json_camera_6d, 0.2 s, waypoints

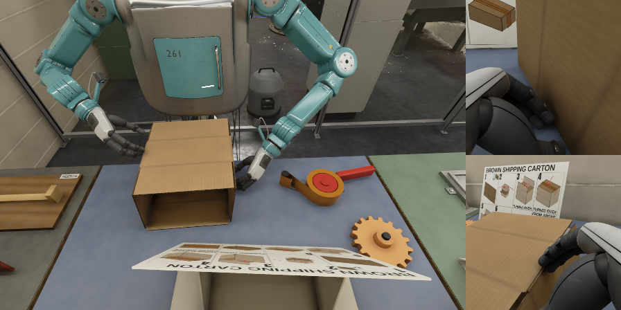R -265 -42 652, 75 33 58, 22 69 -69, 67, tips 15 6 125, 21 88 126, 6 89 126. L 5 70 761, -72 36 59, 9 -81 59, 25, tips 15 -28 125, 21 -66 125, 5 -70 126. Base. Camera 616, -2 -70 -71
{"right": {"position": [-0.265, -0.042, 0.652], "rotation": [0.628, -0.642, -0.440, 0.222, 0.690, -0.689], "gripper": 0.067, "thumb": [0.015, 0.006, 0.125], "index": [0.021, 0.088, 0.126], "middle": [0.006, 0.089, 0.126]}, "left": {"position": [0.005, 0.070, 0.761], "rotation": [-0.687, -0.473, -0.552, 0.085, -0.806, 0.585], "gripper": 0.025, "thumb": [0.015, -0.028, 0.125], "index": [0.021, -0.066, 0.125], "middle": [0.005, -0.070, 0.126]}, "base": [0.000, 0.000, 0.000]}

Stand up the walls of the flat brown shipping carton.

{"right": {"position": [-0.265, -0.041, 0.652], "rotation": [0.631, -0.639, -0.441, 0.222, 0.693, -0.687], "gripper": 0.068, "thumb": [0.015, 0.006, 0.125], "index": [0.021, 0.088, 0.126], "middle": [0.004, 0.089, 0.126]}, "left": {"position": [0.004, 0.071, 0.763], "rotation": [-0.688, -0.470, -0.553, 0.088, -0.810, 0.580], "gripper": 0.024, "thumb": [0.015, -0.028, 0.125], "index": [0.021, -0.069, 0.126], "middle": [0.004, -0.066, 0.126]}, "base": [0.000, 0.000, 0.000]}
